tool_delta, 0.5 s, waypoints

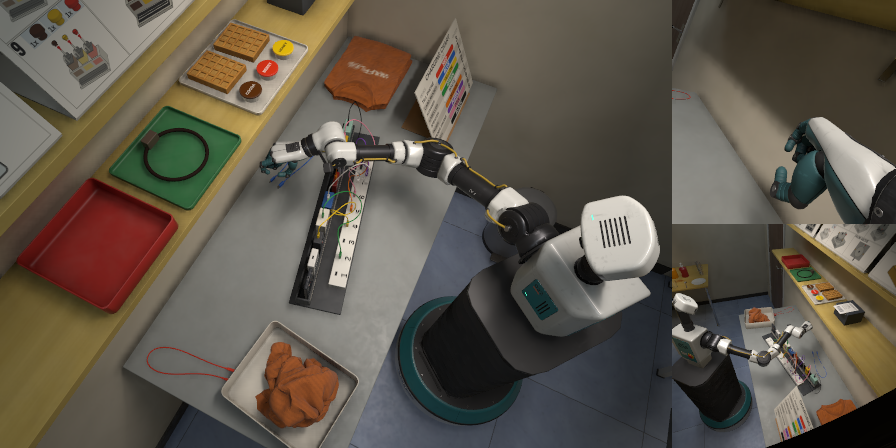R -173 1114 730, -49 85 -17, -85 -51 -12, 13, tips 17 27 106, 17 67 108, 6 43 74, -10 40 66, -22 39 59. Base. Camera 1352, 2 89 45, 100 -2 0

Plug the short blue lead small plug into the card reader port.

R498490516t500500500i500500500m500500500r500500500l500500500 B500500500
